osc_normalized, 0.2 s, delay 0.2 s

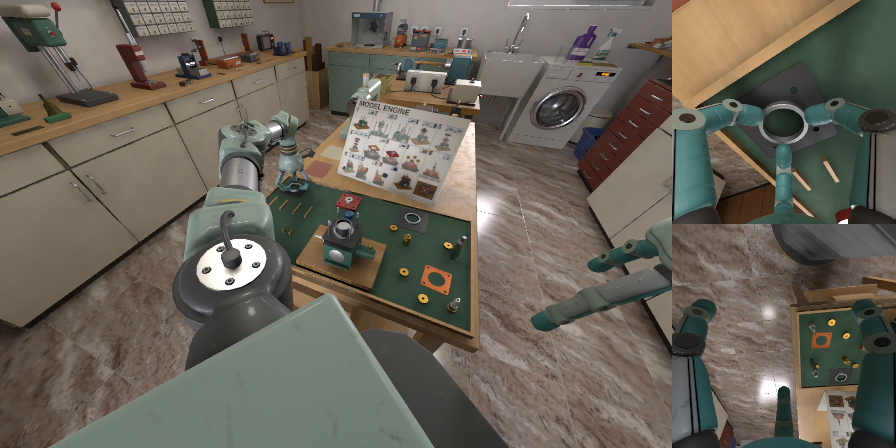R 383 -3 292, 0 0 -100, 0 100 0, 142, tips 0 -82 147, 71 41 147, -71 41 147. L 311 783 15, 0 0 -100, 58 -82 0, 46, tips 0 31 133, 27 -15 132, -26 -15 132. Base. Head 59 45. Camera 67 73 538, 37 61 -71, 85 -52 0

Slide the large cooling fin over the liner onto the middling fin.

[0.000, 0.000, 0.000, 0.000, 0.000, 0.000, -1.00, 0.000, 0.000, 0.000, 0.000, 0.000, 0.000, 0.000, 0.000, 0.000, 0.004, -0.015, 0.042, 0.000, 0.000, 0.000, 0.58, 0.000, -0.010, 0.000, -0.013, 0.007, -0.006, 0.007, 0.007, -0.006, 0.000, 0.000, 0.000, 0.000, 0.000]
